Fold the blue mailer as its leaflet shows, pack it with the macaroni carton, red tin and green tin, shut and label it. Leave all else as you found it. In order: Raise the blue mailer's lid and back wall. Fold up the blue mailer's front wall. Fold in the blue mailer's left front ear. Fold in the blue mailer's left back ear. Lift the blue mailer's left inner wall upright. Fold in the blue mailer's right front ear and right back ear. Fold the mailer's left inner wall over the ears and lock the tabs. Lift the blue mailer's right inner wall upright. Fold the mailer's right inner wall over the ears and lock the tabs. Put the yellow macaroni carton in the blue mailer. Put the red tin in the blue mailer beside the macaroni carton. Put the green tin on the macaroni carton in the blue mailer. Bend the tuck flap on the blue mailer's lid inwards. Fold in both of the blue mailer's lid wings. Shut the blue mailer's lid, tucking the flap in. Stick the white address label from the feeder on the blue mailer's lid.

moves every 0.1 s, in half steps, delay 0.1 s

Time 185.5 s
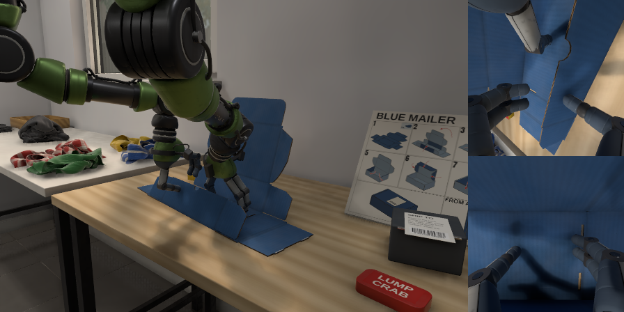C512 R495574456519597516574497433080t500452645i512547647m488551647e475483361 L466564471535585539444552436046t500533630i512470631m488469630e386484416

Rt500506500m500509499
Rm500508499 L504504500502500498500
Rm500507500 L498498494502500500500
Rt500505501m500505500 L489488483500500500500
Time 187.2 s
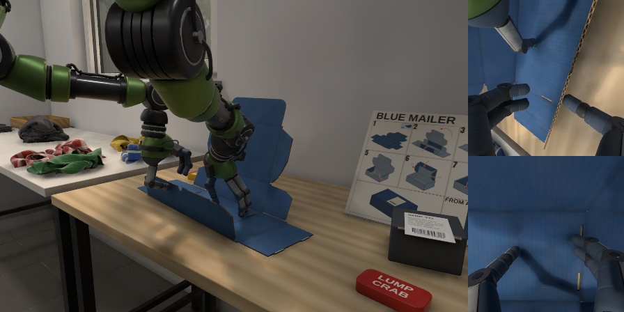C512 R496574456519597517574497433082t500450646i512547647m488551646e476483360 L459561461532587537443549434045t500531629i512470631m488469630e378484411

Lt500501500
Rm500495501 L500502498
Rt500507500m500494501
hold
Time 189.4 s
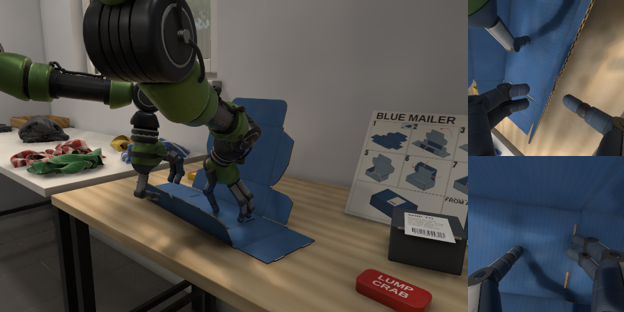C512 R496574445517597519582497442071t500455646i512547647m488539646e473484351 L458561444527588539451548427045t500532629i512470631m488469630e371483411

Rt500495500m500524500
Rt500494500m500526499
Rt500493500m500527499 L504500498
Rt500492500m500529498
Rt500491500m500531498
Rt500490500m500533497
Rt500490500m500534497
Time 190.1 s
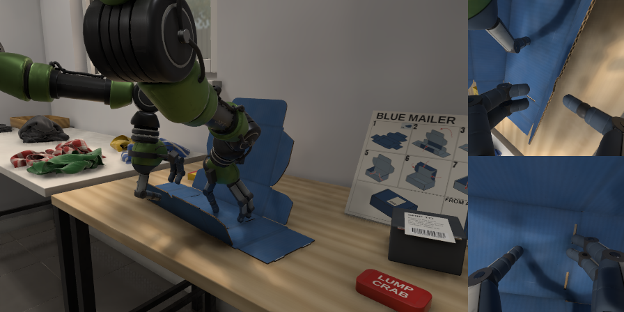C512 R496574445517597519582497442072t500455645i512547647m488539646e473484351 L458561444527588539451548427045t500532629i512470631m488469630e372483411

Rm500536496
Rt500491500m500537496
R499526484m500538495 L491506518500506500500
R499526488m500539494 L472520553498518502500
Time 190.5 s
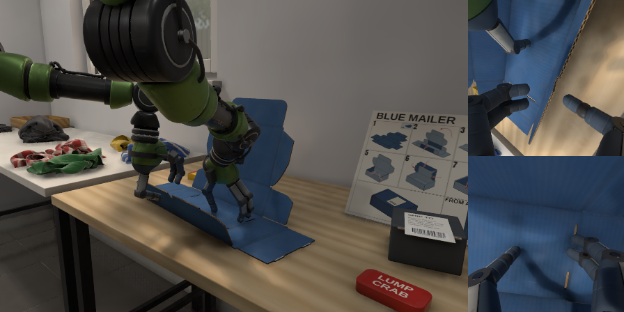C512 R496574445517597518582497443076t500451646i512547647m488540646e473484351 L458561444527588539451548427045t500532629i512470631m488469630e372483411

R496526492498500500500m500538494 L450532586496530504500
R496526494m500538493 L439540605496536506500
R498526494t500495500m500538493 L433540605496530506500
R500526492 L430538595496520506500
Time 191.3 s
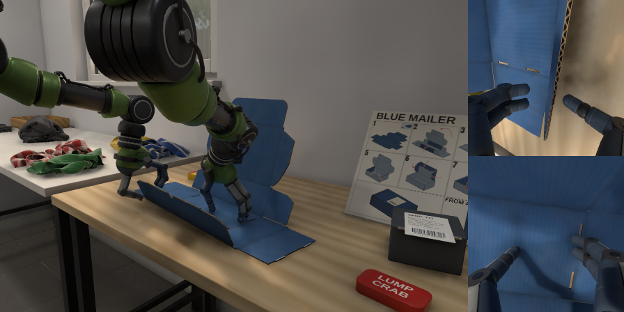C512 R495574446516597519582497442080t500451646i512547647m488548646e473484352 L440572470532591527433542439045t500532629i512470631m488469630e378483407

Rt500494499 L535508564498534508500
Rm500533493 L552502548500542508500
L551498526500544506500
Rt500494500 L546496510502546504500
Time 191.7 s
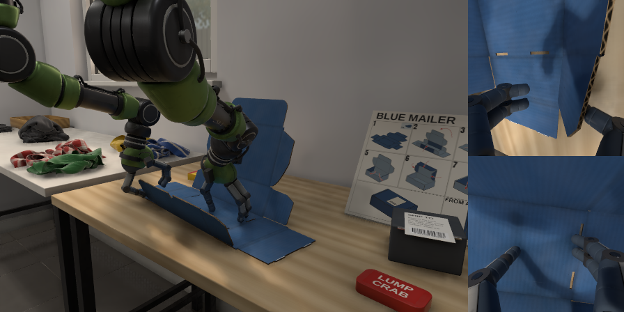C512 R494574446516597518582497442080t500451645i512547647m488549646e473484352 L441574481533592521422539450046t500532629i512470631m488469630e386484416

Rm500532494 L540496500504546502500
L536496496504546502500
L536496494504546502500
Rm500531494 L536496494504546504500t500499500
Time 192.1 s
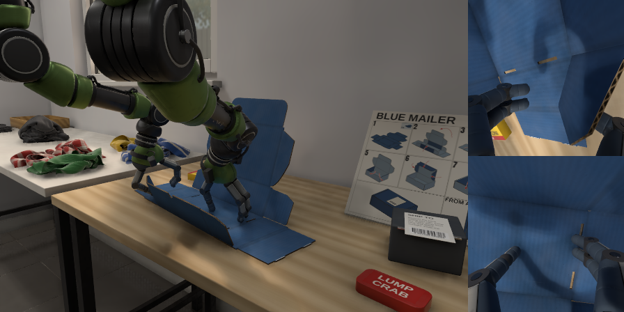C512 R494574446517597518582497442080t500451645i512547647m488549646e473484352 L448573481535593513411538473046t500533629i512470631m488469630e390484420

L537498490504546504500
Rt500493501 L535498486506546504500
Rm500531495 L533498481506546504500
Rm500530495 L533498477506546502500
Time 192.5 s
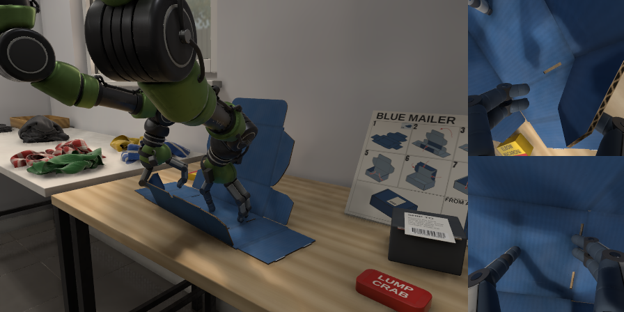C512 R494574446516597518582497442080t500451645i512547647m488549646e473484352 L452573480536593506407536495046t500533629i512470631m488469630e392484421

L533498475506546502500
L533498473506546502500
Rm500530495 L533496471506546500500t500499501
L532496465502544492500
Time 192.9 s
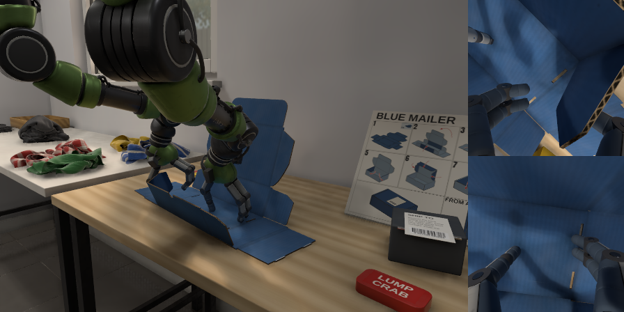C512 R494574446516597518582497442080t500451646i512547647m488548646e473484352 L458572476535594499409534524046t500532629i512470631m488469630e393484421

L530496461499542484500
L526496457497540478500t500499500
Rm500529495 L522498453495540478500
L516500449493540480500t500499499
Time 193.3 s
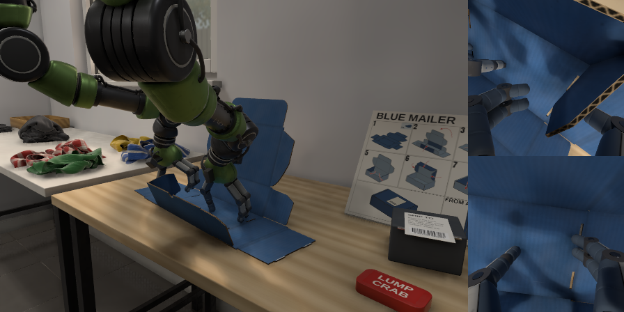C512 R494574446516597518582497442080t500451646i512547647m488548646e473484352 L463571470540591491420539546046t500532630i512470631m488469630e390484419

L513502445491542482500
Rm500529496 L507504440491542484500
L502504448493536488500
L502502464494522492500
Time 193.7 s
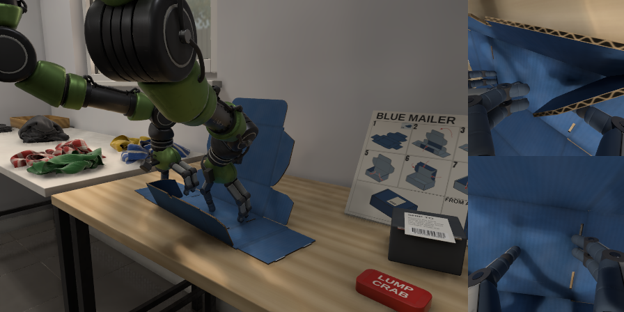C512 R494574446516597518582497442080t500451646i512547647m488548646e473484352 L465571461546586476438550561045t500532630i512470631m488469630e386484416

L503500482
hold
L500502496
hold
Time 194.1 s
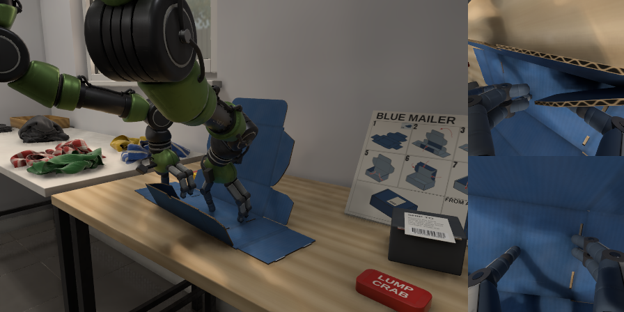C512 R495574446516597518582497442080t500451646i512547647m488548647e473484352 L465572456546583470446553565045t500532629i512470631m488469630e384484414

Rt500494499 L500502496
L502500496
L502500496
hold
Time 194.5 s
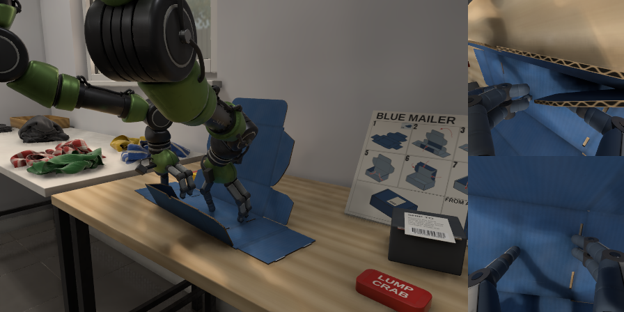C512 R495574446517597518582497442080t500450645i512547647m488548647e473484352 L465572456546583470446554565045t500532629i512470631m488469630e384484414

L502500496t500501500
hold
L502500510502494504500
Rt500495501 L500496536506480508500
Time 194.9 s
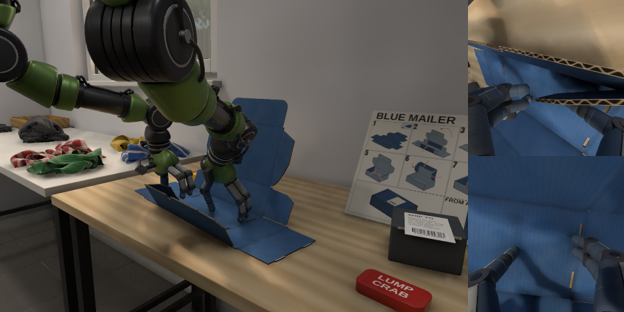C512 R495574446517597518582496442080t500450645i512547647m488548647e473484352 L465572455546583470446554565046t500532629i512470631m488469630e384484414

Rm500529495 L497492556509468512500
L491490566511460517500
L485492563511458519500
L477492557511458521500t500499500
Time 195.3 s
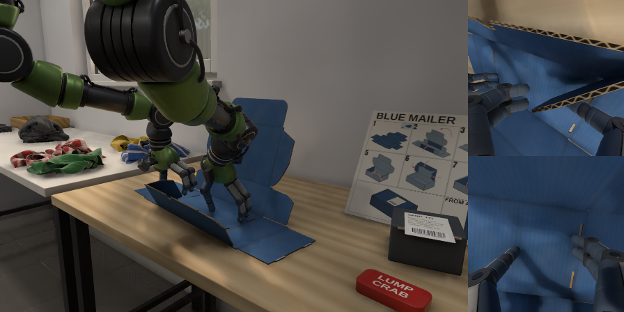C512 R494574446516597518582497442080t500451646i512547647m488548647e473484352 L464571463545587480435548559046t500532629i512470631m488469630e386484415

Rt500495500 L468490547511458521500
L464484538509458518500
L463474530505456516500
L463466522502456510500
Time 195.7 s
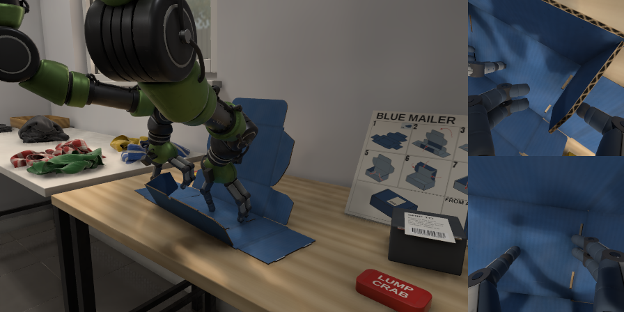C512 R494574446516597518582497442080t500451646i512547647m488548647e473484352 L459569472538592495417537543045t500532629i512470631m488469630e388484417

L471466515500462506500
L482478507
hold
hold
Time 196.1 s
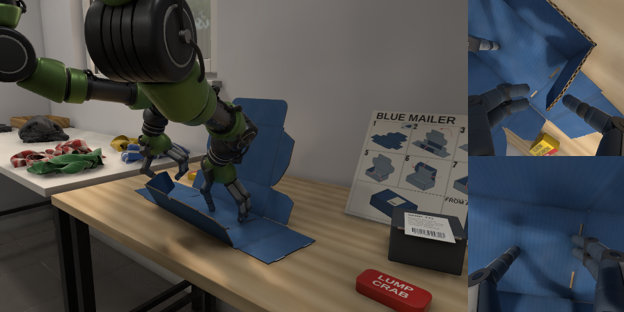C512 R494574446516597518582497442080t500451646i512547647m488548647e473484352 L453564475534594504409533524045t500532629i512470631m488469630e386484416

Rt500496500
hold
L504498500498498500500
L498484500498484500500
L494466502496470498500
L488454501496458498500t500501500
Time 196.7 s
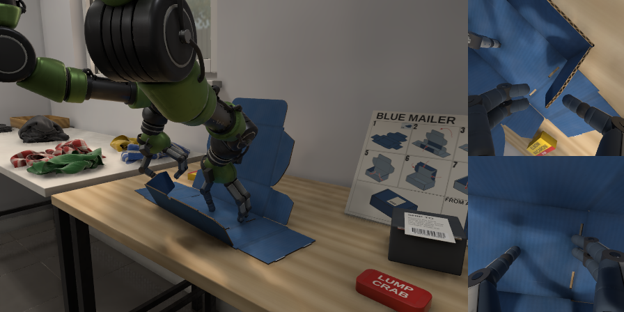C512 R494574446516597518582497442080t500451645i512547647m488548647e473484352 L453563475534594504408533521045t500532629i512470631m488469630e386484416

L486450503494454496500
L486452505494452496500
L488456507494452496500
L489468512494452496500
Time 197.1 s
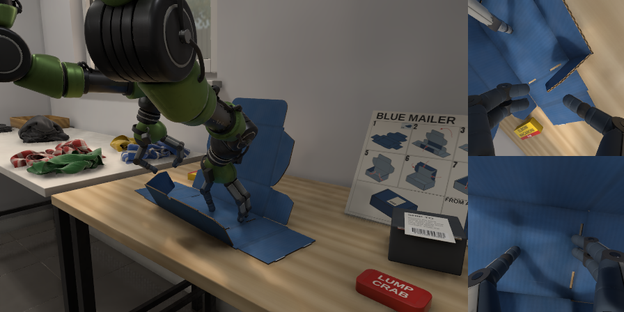C512 R494574446516597518582497442080t500451645i512547647m488548647e473484352 L450555476535593511406535497046t500532629i512470631m488469630e384484414

L491482518494452496500
L491494522492452494500
L493500524492452494500
L491502524492452494500
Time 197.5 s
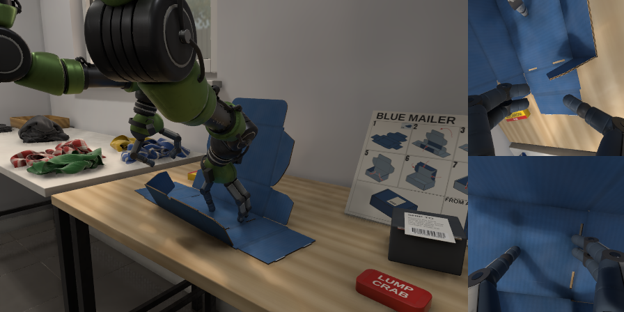C512 R494574446516597518582497442080t500451645i512547647m488548647e473484352 L448551478534593516411537473046t500532629i512470631m488469630e384484414

L493502526494452494500
Rm500528495 L493502526494452494500
L493502526492452494500
L493502524492454494500
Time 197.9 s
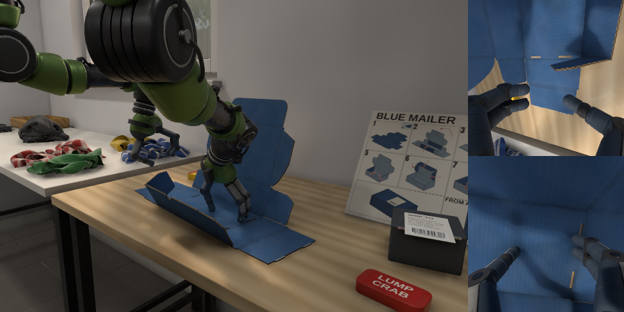C512 R494574446516597518582497442080t500451645i512547647m488548647e473484352 L446551482532592522424539448046t500532629i512470631m488469630e386484415

L493502526492454494500
L493502526494452494500
L493500526494452494500
L493500524494452494500
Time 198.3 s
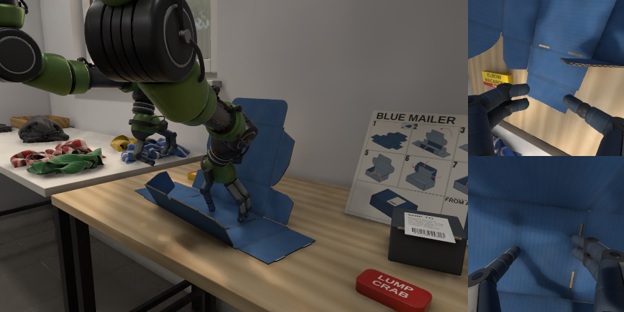C512 R494574446516597518582497442080t500451645i512547647m488548646e473484352 L444551487529592527445539426046t500532629i512470631m488469630e387484417

Rt500496500 L493500524492452494500
L493502526492452494500
L493502526492452494500
L495504528494454494500
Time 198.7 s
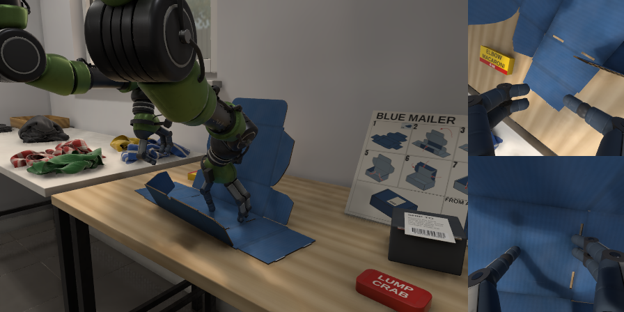C512 R494574446516597518582497442080t500451645i512547647m488548646e473484352 L443552492524592531469537412046t500532629i512470631m488469630e388484418

Rt500497500 L497504528492454492500
L506510534490454492500
L516514543488454489500
L528522551487456487500
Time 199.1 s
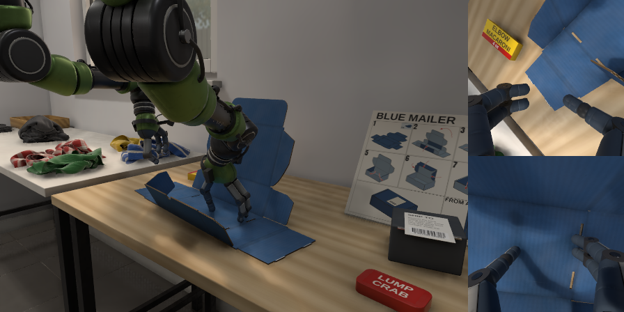C512 R494574446517597518582497442080t500451645i512547647m488548646e473484352 L441552496520592532495534406046t500532629i512470631m488469630e389484421

Rm500527496 L535526558487456485500
L539530560485458483500
L541532562485458483500
Rt500497501 L541532564485458483500
